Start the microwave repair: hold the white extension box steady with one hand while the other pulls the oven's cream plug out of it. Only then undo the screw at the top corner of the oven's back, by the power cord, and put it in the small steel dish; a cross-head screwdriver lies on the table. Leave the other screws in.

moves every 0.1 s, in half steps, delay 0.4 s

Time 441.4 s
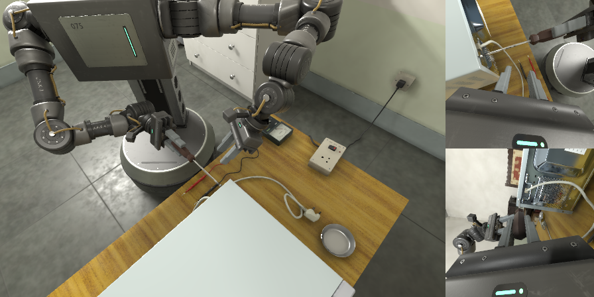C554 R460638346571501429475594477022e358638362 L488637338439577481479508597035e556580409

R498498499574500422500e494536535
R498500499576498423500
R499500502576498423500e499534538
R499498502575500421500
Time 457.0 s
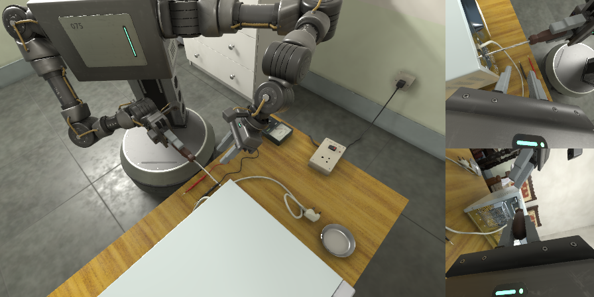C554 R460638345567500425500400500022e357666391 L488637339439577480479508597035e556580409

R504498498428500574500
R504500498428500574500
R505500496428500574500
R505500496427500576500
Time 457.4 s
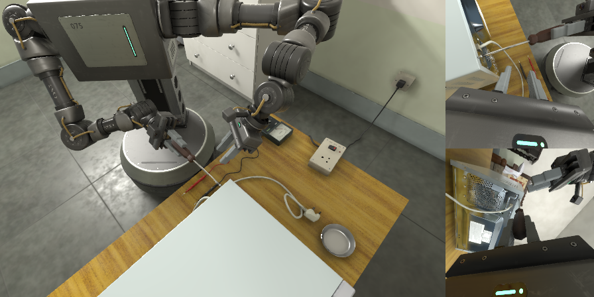C554 R460638345567498426553431550022e356660382 L488637339439577480479508597035e556580409

R505498496427500576500
R505500496427500576500
R505500496425500575500
R505500496425500575500
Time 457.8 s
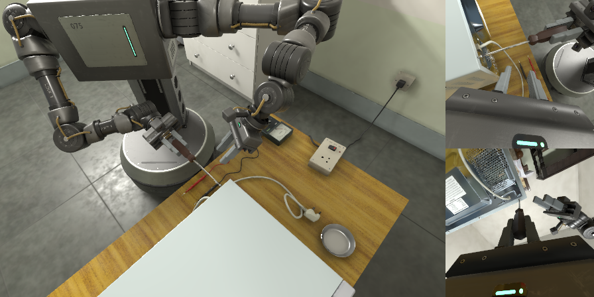C554 R460638345568497427572489568022e356656377 L488637339439577480479508597035e556580409

R505498496427500576500
R506498494427500576500
R506500494441500559500
R506500494469498531500
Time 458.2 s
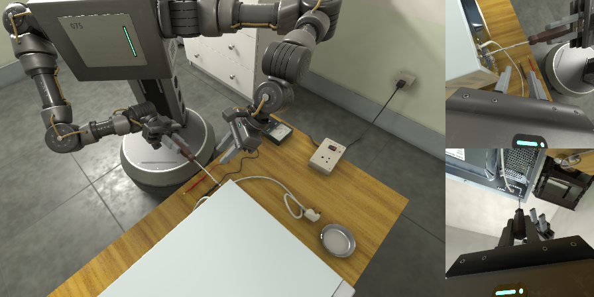C554 R460638346570498428558560555022e356649370 L488637339439577480479508597035e556580409

hold
R506500494496500502500
R506500494
hold
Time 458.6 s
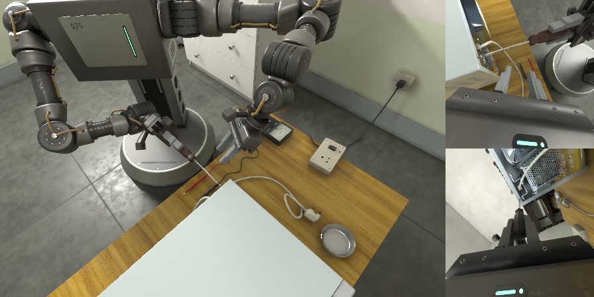C554 R461638346571499429515598514022e357642365 L488637339439577480479508597035e556580409

R500500500500500500500
R496500502
R494500506503500495500e489524515
R494498506529500468500e483544530
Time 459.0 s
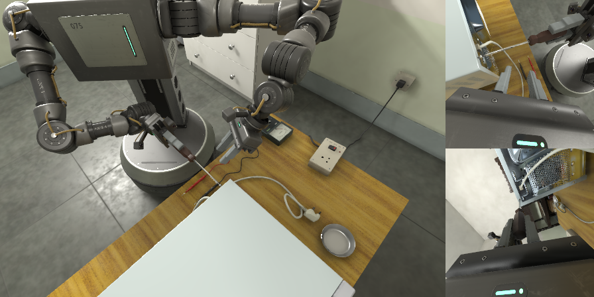C554 R461638346571500429513598512022e357642365 L488637339439577480479508597035e556580409

R496498502558500439500e484550537
R497498501574500422500
R500498500577500422500
R500498500577500422500e495536536
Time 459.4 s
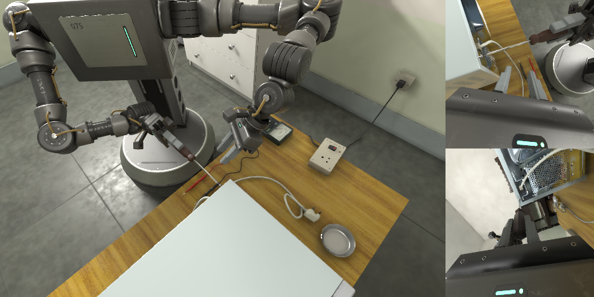C554 R460638346571499429514598513022e356643366 L488637339439577480478508597035e556580409

R498500499575500421500
R498500499575500421500e499534538
R497500501578498420500
R499498502577498422500
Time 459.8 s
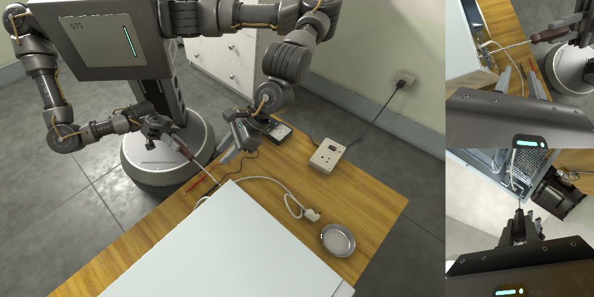C554 R460638346570498428561555557022e354655376 L488637339439577481479508597035e556580409

R498500499577500422500e507530545
R500500500577500422500
R500500500574500422500e509526544
R499500502574500422500e508514527
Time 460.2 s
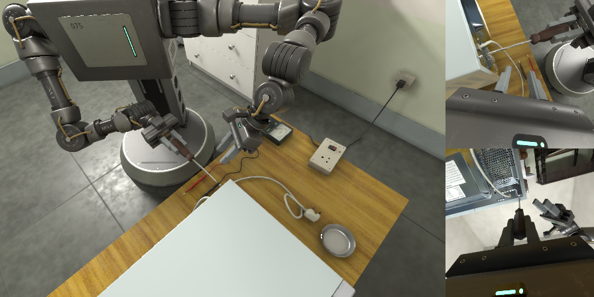C554 R460638346569497427572489568022e354661383 L488637339439577481479508597035e556580409

R499498502575500421500e505502507
R498500499577500422500e503500502
R500500500571500428500e503500499
R500500500546500452500
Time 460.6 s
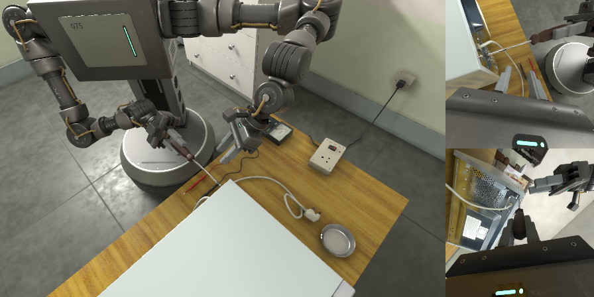C554 R460638346567499426539415536022e356668393 L488637339439577481479508597035e556580409

R500500500518500480500
hold
hold
hold
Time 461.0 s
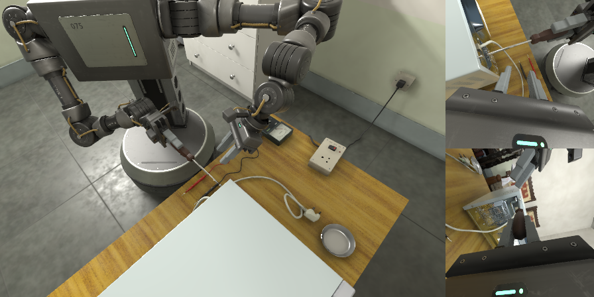C554 R459638346567501426487402487022e357668394 L488637339439577481479508597035e556580409

R500498500
R501498498
R504498498
hold
R501500498
R502500497498500503500
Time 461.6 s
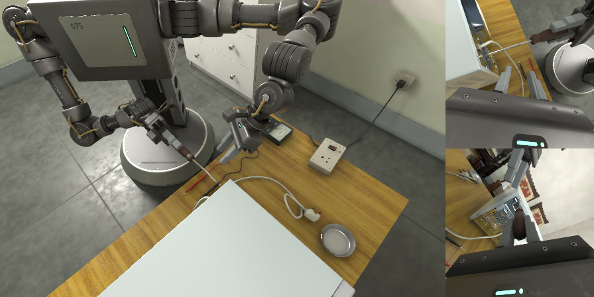C554 R459638346567501426483403484022e357668394 L488637339439577480479508597035e556580409

R502500497484500516500e499490481
R502500497468500532500
R502500497450500552500
R503498495435500566500e497472457
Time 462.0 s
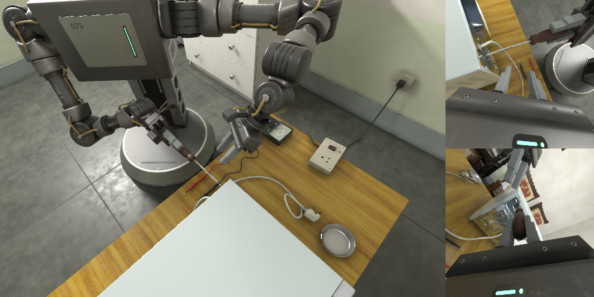C554 R460638346567501426483403484022e357668394 L488637339439577480479508597035e556580409

R503498495428500574500
R502498497427500576500e497466452
R505500496425500575500
R505500496424500577500e501462454
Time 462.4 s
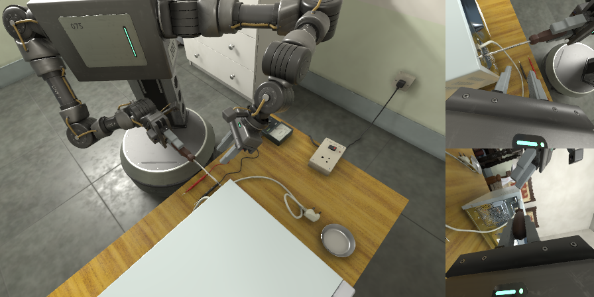C554 R460638346567500426505400505022e357665390 L488637339439577480479508597035e556580409

R503498499427500576500
R504498498428500574500e501460457
R504500498428500574500
R504500498427500576500e502456460
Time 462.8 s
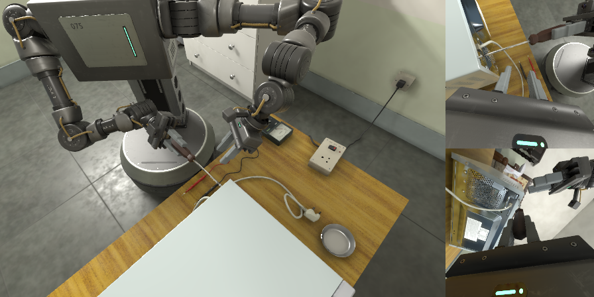C554 R460638345567498426553431550022e356659381 L488637339439577480479508597035e556580409

R504500498427500576500
R505500496428500574500e506454462
R505500496426500573500
R503500495424498577500e508450465
